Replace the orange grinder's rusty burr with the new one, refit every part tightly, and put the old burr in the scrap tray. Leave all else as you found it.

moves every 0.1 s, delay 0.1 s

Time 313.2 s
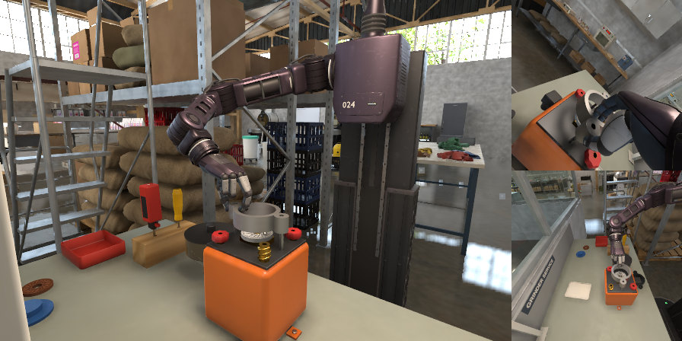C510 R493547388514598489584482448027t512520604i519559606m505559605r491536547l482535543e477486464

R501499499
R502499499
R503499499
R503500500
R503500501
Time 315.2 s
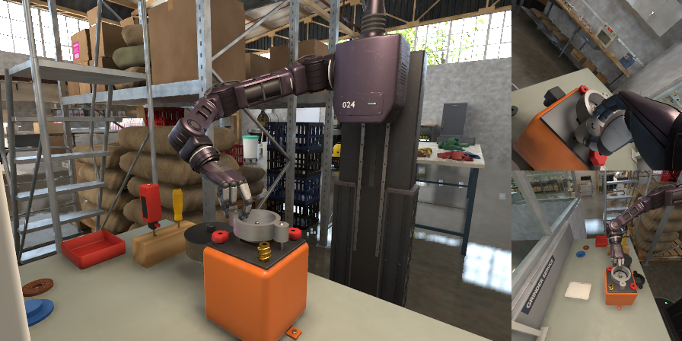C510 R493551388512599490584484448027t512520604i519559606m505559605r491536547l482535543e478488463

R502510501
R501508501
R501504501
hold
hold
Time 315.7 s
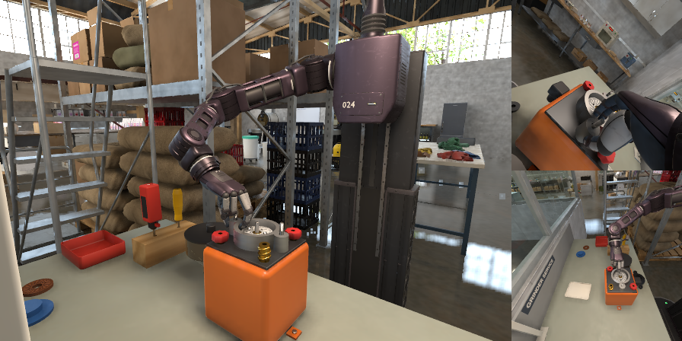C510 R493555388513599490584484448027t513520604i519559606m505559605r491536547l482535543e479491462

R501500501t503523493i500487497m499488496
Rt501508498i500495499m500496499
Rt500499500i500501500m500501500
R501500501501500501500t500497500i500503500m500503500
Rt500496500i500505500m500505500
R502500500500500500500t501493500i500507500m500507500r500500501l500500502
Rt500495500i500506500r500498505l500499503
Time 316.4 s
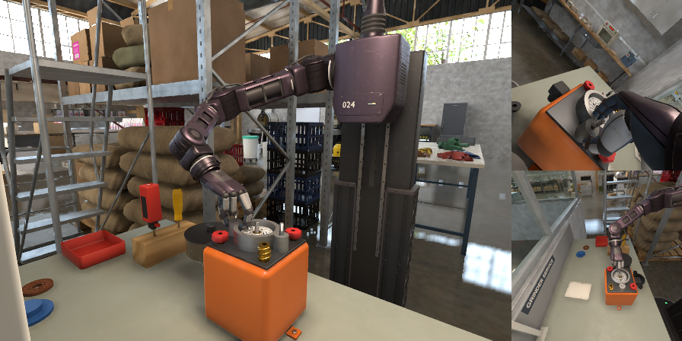C510 R493555388512599491584485448034t512516604i519563606m505563605r491536547l482535543e479491462

Rt500498500i500503500m500505500r500499504l501498505
Ri500499500l500499503
Rt500501500i500498500m501503500r500499503
Rl500500501
Rr500499503
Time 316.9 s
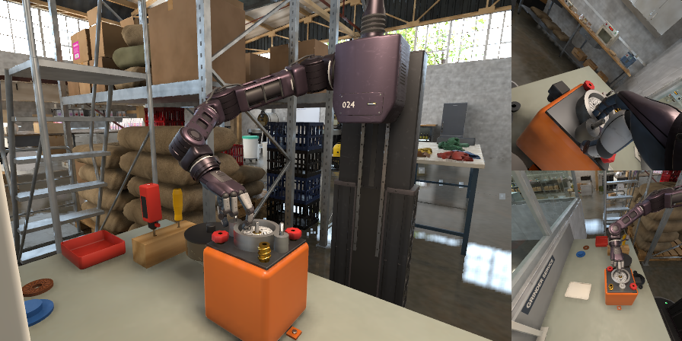C510 R493556388512599490584485448042t513512604i519567606m505568605r492534553l481533547e479491462

Rl501500501
R502497501l501500501
R502484501l500500501e496489504
R501469500m500501500l500500502e493480506
R500457499500501500500t500508499i500496499m500495499l500500501e492476508
R498453500501504500500t500501500i501499500m500496500e492474510
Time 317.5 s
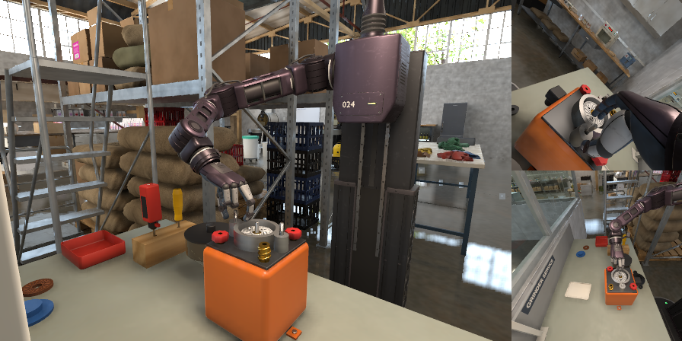C510 R493549388512599490584485448043t513513604i519566606m506570605r492533555l482533549e478487463

R495462500502514500500t501510499i500495500m500495500e493478517
R493476500503524500500t500497500i500501500m500499500e494482521
R492489500503530500500t500496501
R492495500503532501500m500501500
R493498500503532501500
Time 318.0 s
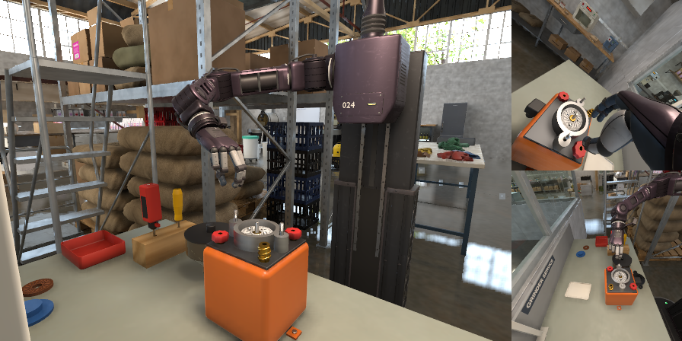C510 R489533388509599491564487424036t513516604i520564605m506565605r492533555l482533550e474476472

R493499499503532500500
R493500499503532500500
R493499500503532500500
R493499500503532500500
R492500499503532500500
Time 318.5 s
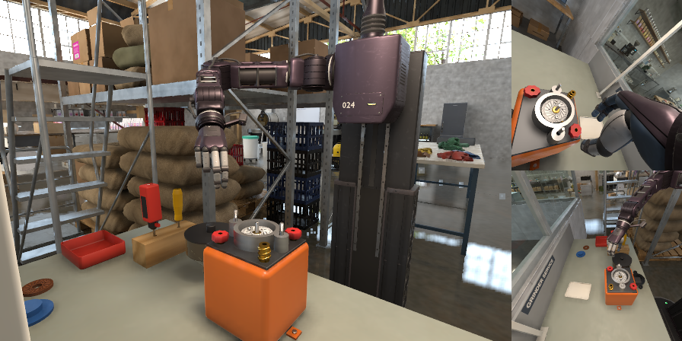C510 R485533388503600493511493401039t513513605i520565605m506565605r492533555l482533550e473467476

R491500498503533501500
R491501498503532501500e501506489
R491506499503532501500e501505487
R492512499503530500500
R494521499502519500500
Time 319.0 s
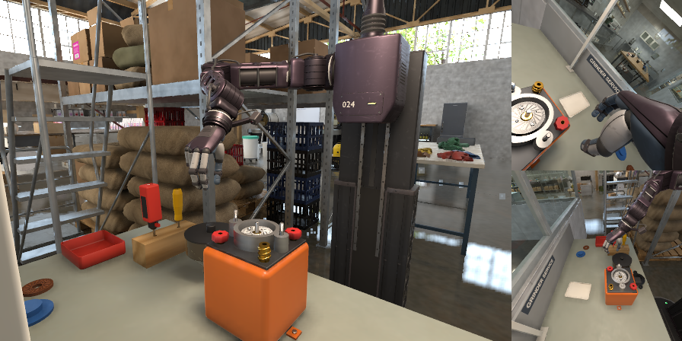C510 R480534388500600498454499411039t513513605i520565605m506565605r492533555l482533550e474470472

R497525499501508501500
R500517501500502501500
hold
hold
hold
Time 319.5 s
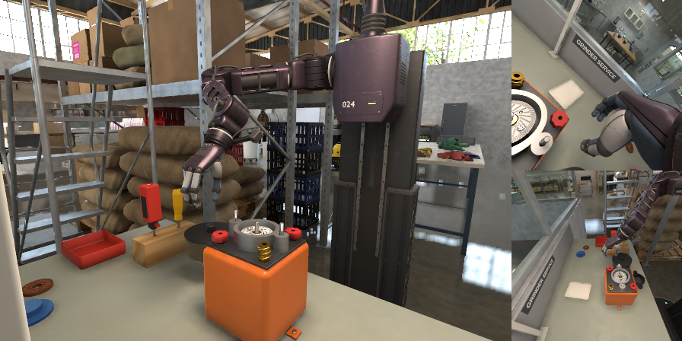C510 R477543388499600500439500421039t513513605i520565605m506565605r492533555l482533550e475475468

B500501500
B501509500
B501522500
B502538499
R505499496 B503550499
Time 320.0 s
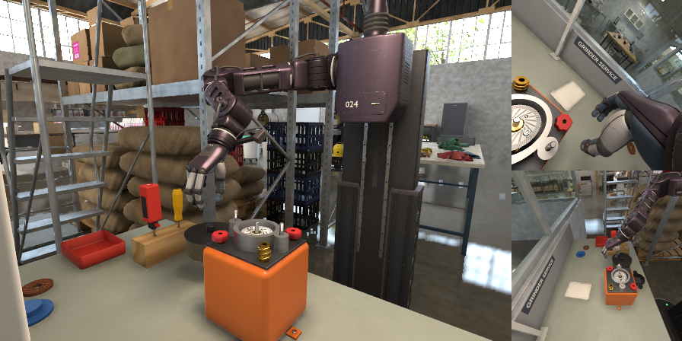C510 R481543385500600500439500421039t513513605i520565605m506565605r492533555l482533550e478475465

B504556500
B503556500
B503551499
B503541499
B502527500
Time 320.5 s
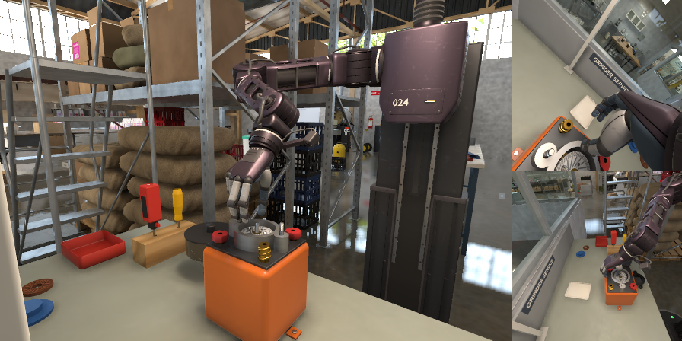C510 R504543365499600500439500421039t513513605i520565605m506565605r492533555l482533550e499475447

hold
hold
hold
hold
hold
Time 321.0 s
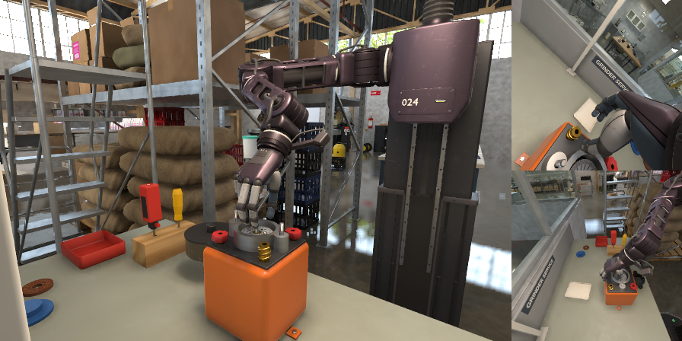C510 R506543363500600500439500421039t513513605i520565605m506565605r492533555l482533550e504475443

hold
hold
hold
hold
R501506500
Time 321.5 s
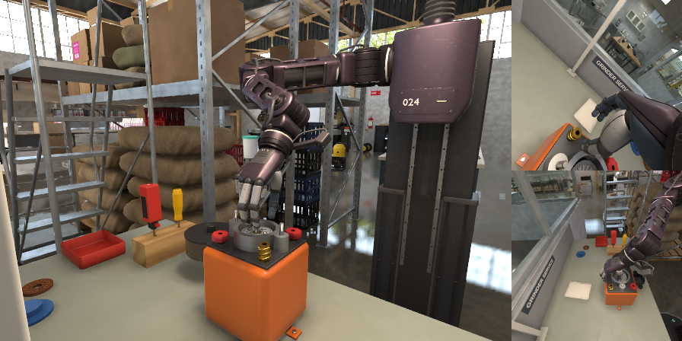C510 R507543362499600500439500421039t513513605i520565605m506565605r492533555l482533550e504475443

R501512500
R501510500500500499500
hold
hold
hold
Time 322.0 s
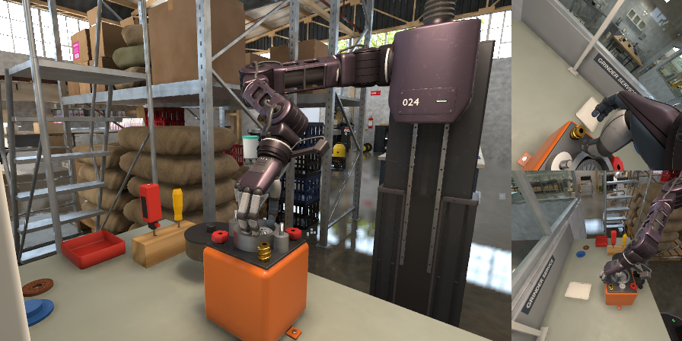C510 R506547362501600500439500421039t513513605i520565605m506565605r492533555l482533550e504477442

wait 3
R502511500500500501500
R503521500
R503523500
R502518500
R501510500
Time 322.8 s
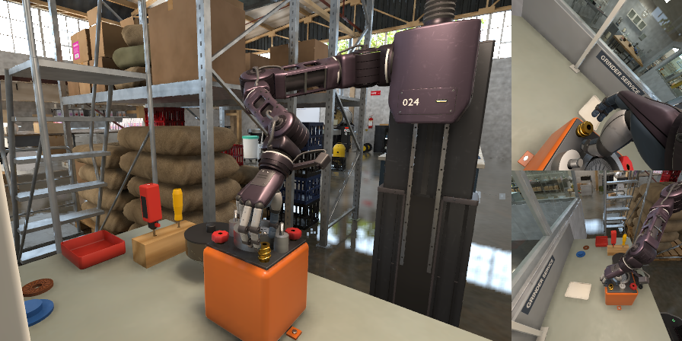C510 R507553362500600500439500421039t513513605i520565605m506565605r492533555l482533550e505481441

hold
hold
Rt500507499i500495500m500495500
Rt500513499i500489500m500489500
Rt500513500i500488500m500489500
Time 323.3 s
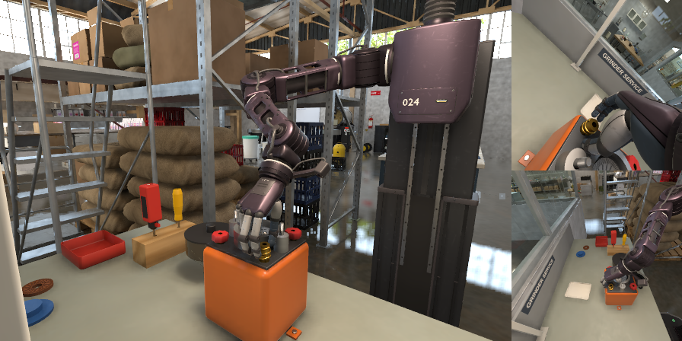C510 R507556362500600500439500421033t513517605i520562605m506563605r492533555l482533550e506483441

Rt500508500m500491500
Rt500504499i500498499m499498499
Rt501511496i499495498m499497498r500501498l500500498
Rt502519492i499491496m499494496r500500497l501500498
Ri498490497
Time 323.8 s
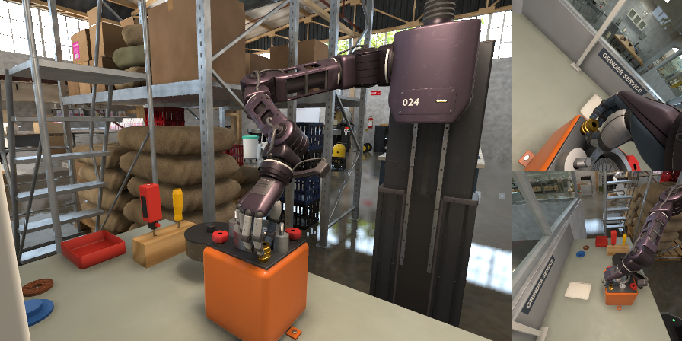C510 R507556362500600500439500421015t512527604i520556605m505553604r492534554l482533549e506483441

R502499500t502514496i498488497m500494499r500500498l501501498
Rt502509498i498488497m501497500r500500498
Rr500500498l500500498
Rr500500498l500500498
Rt502514496i498488497r500500498
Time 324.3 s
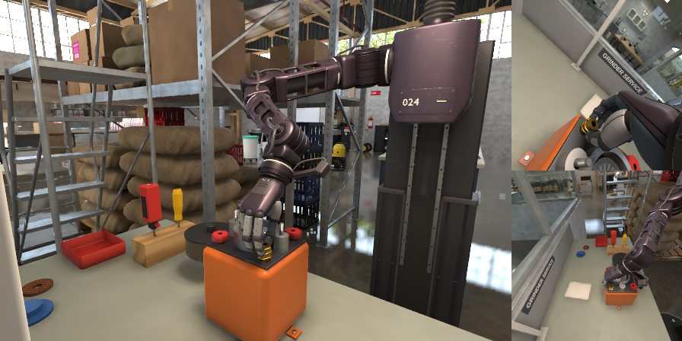C510 R507556362500600500439500421013t513527604i520555605m505550604r492534551l482534546e506483440

R501497500
R501487500m500497500r500501498l500501498
R501477500e497486503
R501472504e496483507
R499472510t502514495i498487496m500497498r500501499e496485513
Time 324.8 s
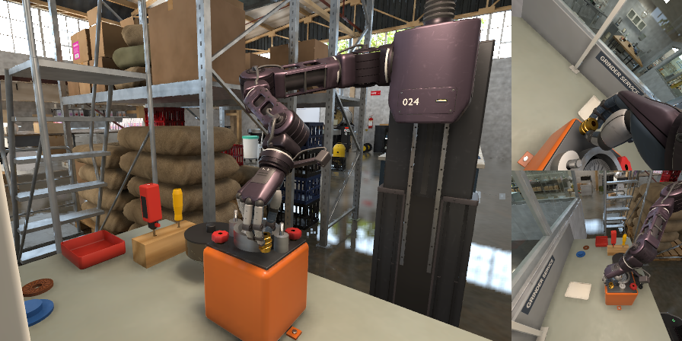C510 R507550362500600500439500421013t513527604i520556606m505550604r492534548l482535543e505480441

R496481525t502517494i498486496m500496498e496489527
R493492539t502519493i498485495m500495498e497492540
R493498540t502520492m500495497r499501499e499494540
R495499531t503521492i497483494m500493497
R499500516
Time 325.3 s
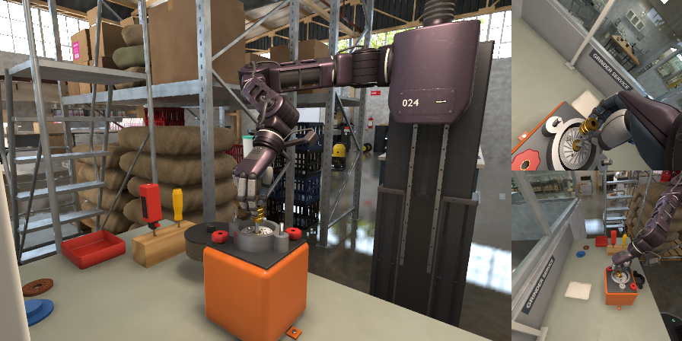C510 R504543378500600500439500421012t512528604i522555606m505550604r491536547l482535543e503474456

hold
hold
hold
hold
hold
hold
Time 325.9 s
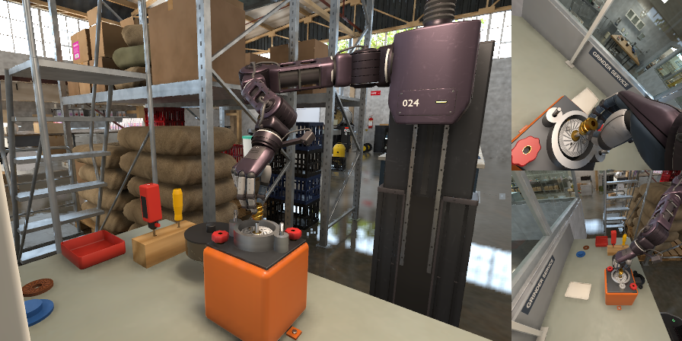C510 R503543380500600500439500421011t512528604i522554606m506549604r491536547l482535543e504474461

Rt505521492i495483494m499495498
hold
hold
R500499500
hold
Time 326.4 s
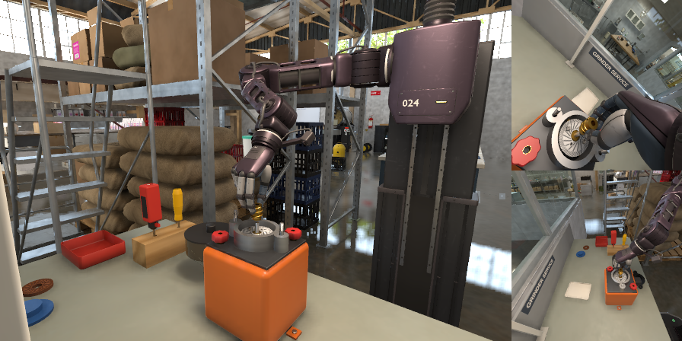C510 R503543380500600500439500421011t514528604i519556606m505547604r491536547l482535543e504474460

Rt502521491i498481493m500497499
hold
hold
R502503501
R502506503t501520492
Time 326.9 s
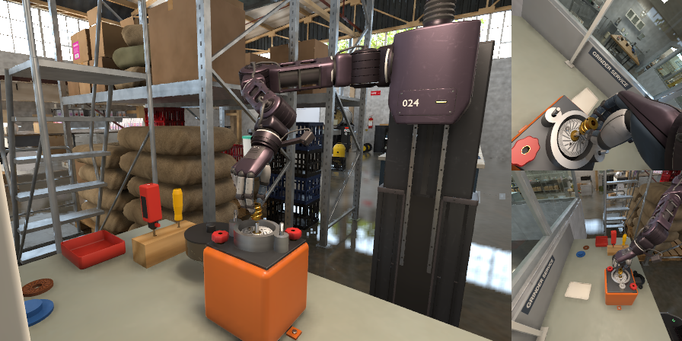C510 R503543380500600500439500421011t514528604i519556606m504547604r491536547l482535543e504474461

R501505502
R500503500
R501501499
R502500499
R502500500
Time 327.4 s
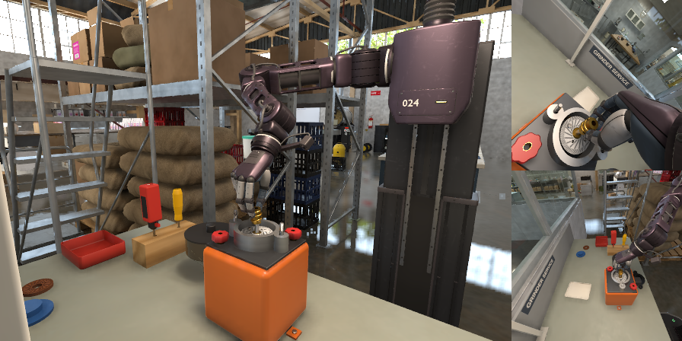C510 R503546381500600500439500421011t513528604i520556606m504547604r491536547l482535543e504475461

R502500501
hold
R502500501
R501500501
hold
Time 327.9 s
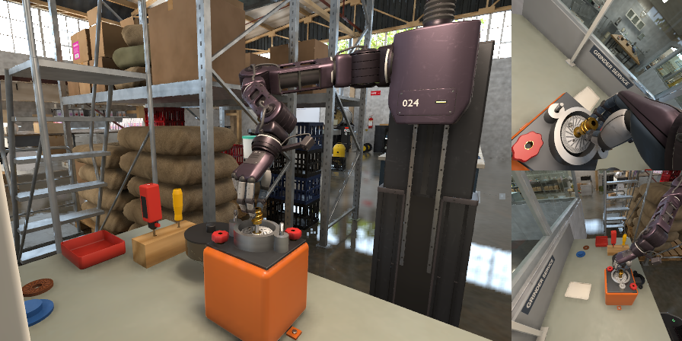C510 R503546381500600500439500421011t513528604i520556606m504548604r491536547l482535543e504475461

R500499500
R500499500
R500500499
hold
R501500499
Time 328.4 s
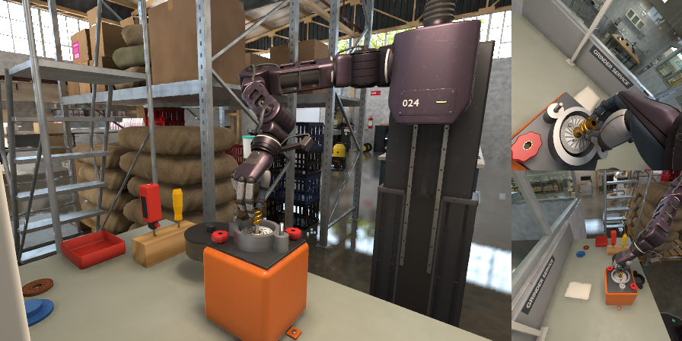C510 R503546381500600500439500421011t513528604i520556606m504548604r491536547l482535543e504475461

R502500499t501520492m501498499
hold
R502500500
R502501500
R501501500
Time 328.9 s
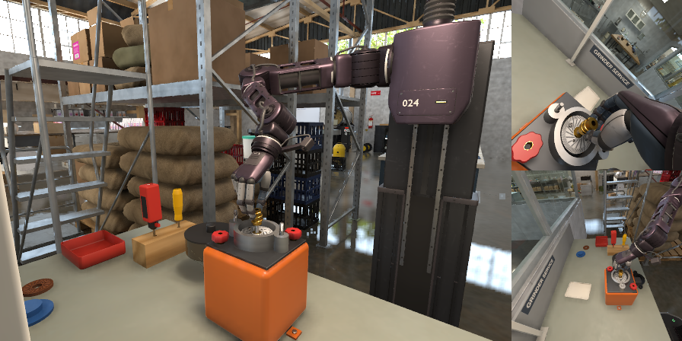C510 R503547381500600500439500421011t512528604i520556606m505548604r491536547l482535543e504476461

R501501500
hold
hold
hold
R501505500
R501511500
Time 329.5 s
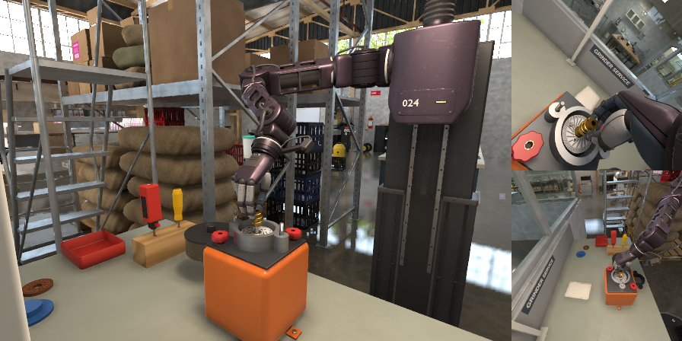C510 R503547381500600500439500421011t512528604i520555606m505548604r491536547l482535543e504476461

R501511500
R501508500
hold
hold
R501503500t502515495i498485495m500498499
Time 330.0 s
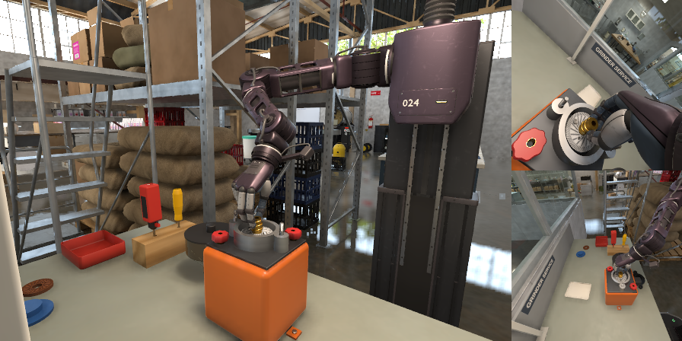C510 R503551381499600500439499421011t512528604i520555606m505548604r491536547l482535543e504478460

Rt501505499i499495499m500499500
Rt500499500i500501500m500501500
Rt500497500i500504500m500504500
Rt500496500i500505500m500506501
Rt501487500i499512499m500516501r500500503l500500502
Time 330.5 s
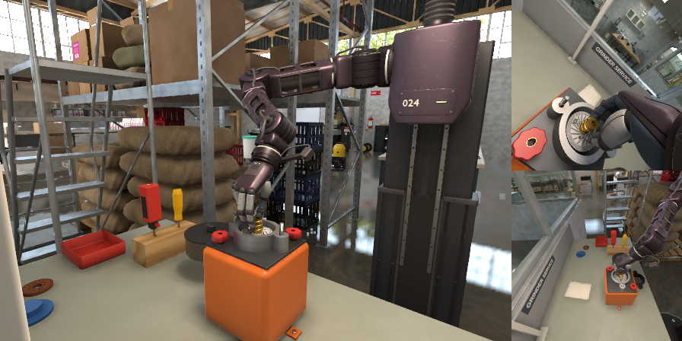C510 R503552381500600500439500421015t511526604i520557606m505549604r491536547l482535543e504478460

Rt501489500i500507499r500499503l500499503
Rr500498506l501498505
Ri500499500r500499503l500499503
Rl500500503
Rr500500502l500500501
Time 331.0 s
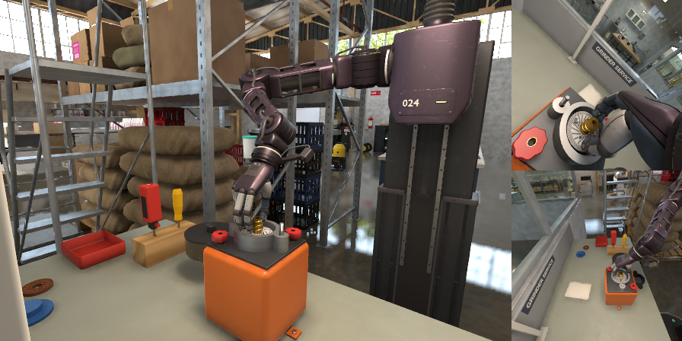C510 R503552381500600500439500421038t512514604i520565605m505565605r491534552l482533548e504478460

Rl501500501
Rl501500501
Rr500500502
Rl500500501
R501497500
R501485500
R501473503
R503474517
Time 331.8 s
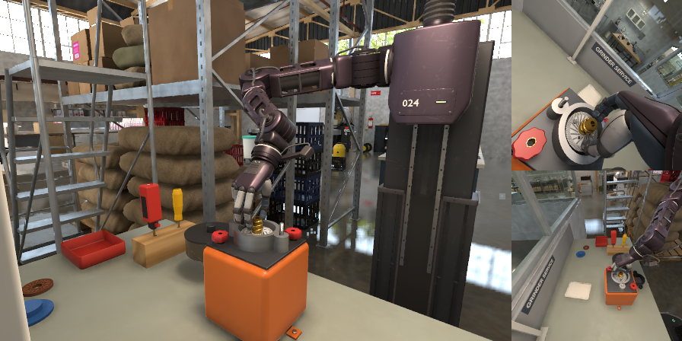C510 R503549381500600500439500421039t512514604i520565605m505565605r491534555l482533550e504477460

R505482532
R505492541
R505500543
R506508542
R507513540
